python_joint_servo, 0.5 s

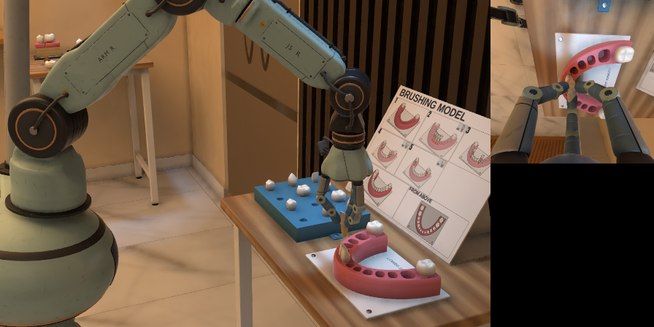R joints 29 35 87 5 52 -4, 482 -269 124, 1 1 -100, 88 -47 0, 11, tips 0 -14 146, 11 7 146, -12 7 146. Torso joints 281. Base. Camera -80 -1207 658, 33 87 -36, 93 -36 -2
arm.servo_j([0.505, 0.614, 1.512, 0.094, 0.899, -0.074])
arm.gripper.move(0.011)
arm.move_thumb(0.000, -0.014, 0.146)
arm.move_index(0.011, 0.007, 0.146)
arm.move_middle(-0.012, 0.007, 0.146)
torso.move(0.281)
base.move(0.000, 0.000, 0.000)

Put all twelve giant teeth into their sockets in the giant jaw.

arm.servo_j([0.582, 0.694, 1.458, 0.093, 0.877, -0.194])
arm.gripper.move(0.000)
arm.move_thumb(0.000, -0.005, 0.141)
arm.move_index(-0.001, -0.001, 0.139)
arm.move_middle(0.000, 0.000, 0.139)
